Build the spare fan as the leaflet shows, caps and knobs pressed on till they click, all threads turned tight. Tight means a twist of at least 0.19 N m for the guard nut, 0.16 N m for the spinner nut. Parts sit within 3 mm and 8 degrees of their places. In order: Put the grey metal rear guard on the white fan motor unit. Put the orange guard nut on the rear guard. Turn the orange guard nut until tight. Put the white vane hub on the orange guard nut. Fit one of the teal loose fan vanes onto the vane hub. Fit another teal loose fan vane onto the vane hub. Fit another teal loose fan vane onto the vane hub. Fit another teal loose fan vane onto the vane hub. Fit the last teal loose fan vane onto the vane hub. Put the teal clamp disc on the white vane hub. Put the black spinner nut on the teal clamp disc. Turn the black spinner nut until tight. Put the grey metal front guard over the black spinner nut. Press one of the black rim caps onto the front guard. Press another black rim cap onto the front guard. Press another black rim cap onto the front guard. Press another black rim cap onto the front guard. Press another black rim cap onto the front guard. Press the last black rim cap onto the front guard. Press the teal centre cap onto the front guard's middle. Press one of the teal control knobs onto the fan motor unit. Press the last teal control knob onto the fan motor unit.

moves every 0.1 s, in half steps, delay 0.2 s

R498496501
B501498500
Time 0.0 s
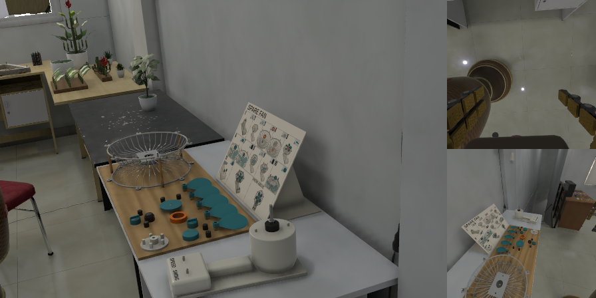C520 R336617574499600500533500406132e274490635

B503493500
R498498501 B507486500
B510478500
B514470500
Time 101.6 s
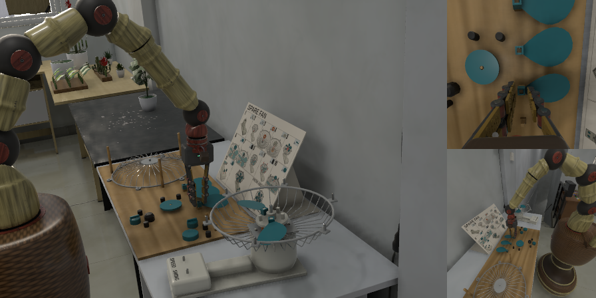C520 R468676632493600498593507535024e417525595

hold
hold
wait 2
R497496497504500493500
R497492497506500490500
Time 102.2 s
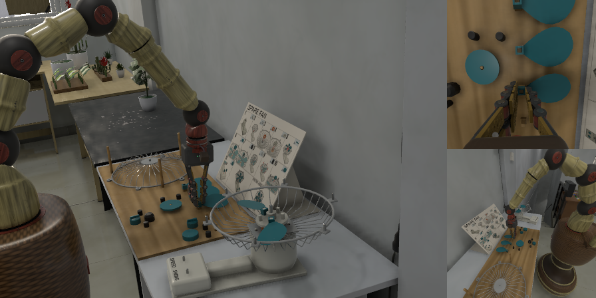C520 R468676632493600498593508535015e417525595

R497480497506500490500
R499466498
R501448496500498500500
R502436493501494502500
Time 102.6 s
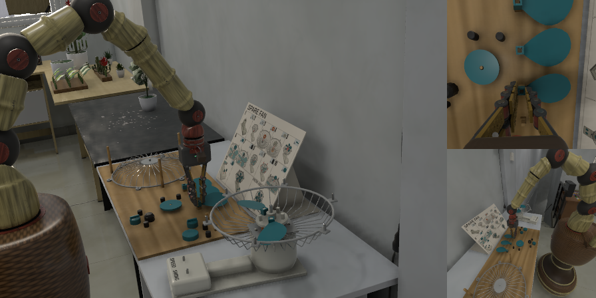C520 R467675631498600501593502535015e414523594

R506436490500494500500
R507442486500494500500
R509446481500494500500
R516442473500492500500
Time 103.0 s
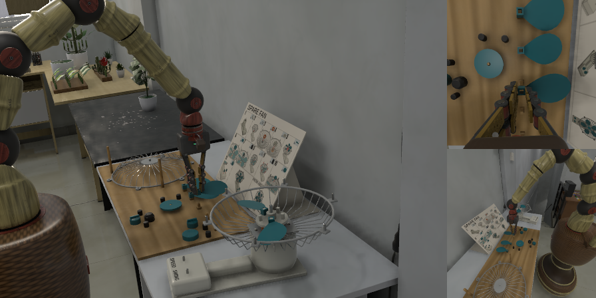C520 R468663630498600501592501538015e409515589

R529428453500490500500
R544414432500488500500
R555414413500486500500
R564420400498484501500
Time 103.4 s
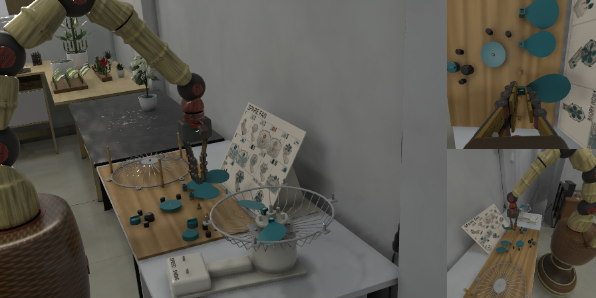C520 R473650623498600501590501544015e406509581

R569434393498482501500
R574442389498484501500
R573454387498484501500
R577460384499484498500
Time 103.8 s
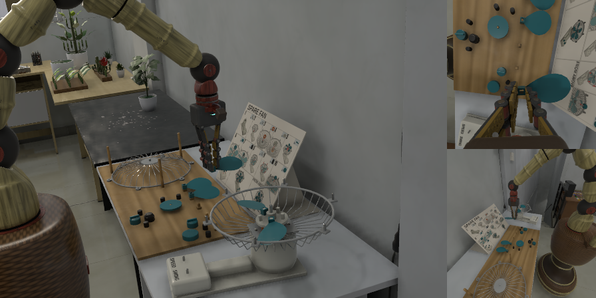C520 R486636604498600501584501554015e407505571

R576472382499484498500
R578478380500484500500
R580486379498484501500
R578498380498484499500
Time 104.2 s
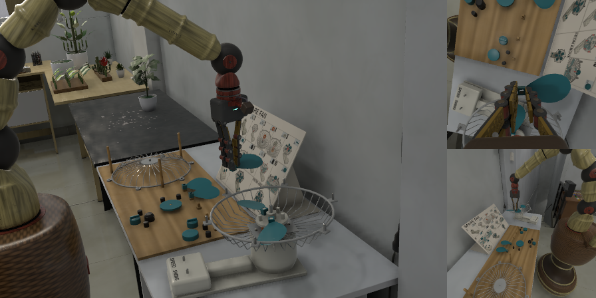C520 R501629580497600501578501563015e414507562

R573512387498484499500
R564522400499486498500
R547532427499488498500
R528536457499492496500
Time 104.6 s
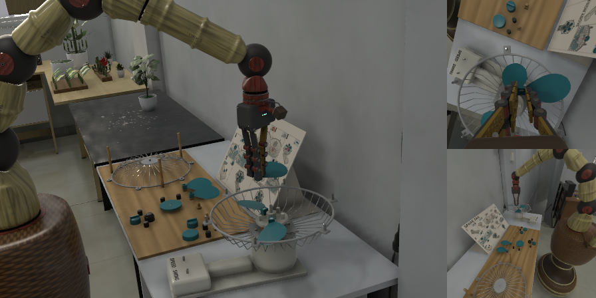C520 R517629557496600501570502571015e426515552

R510536483497496497500
R501530498
R497520503
hold
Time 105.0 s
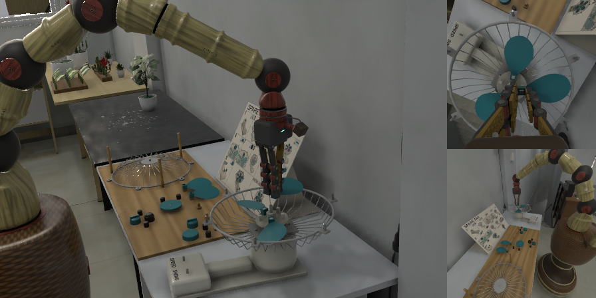C520 R523637548497600500566501575015e430520550

hold
hold
hold
hold
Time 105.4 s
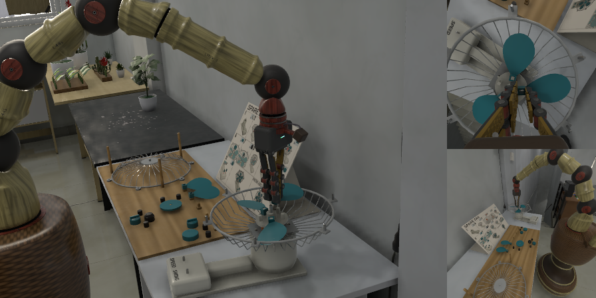C520 R523639549498600500566502575015e430520550

R497496505
hold
hold
hold
hold
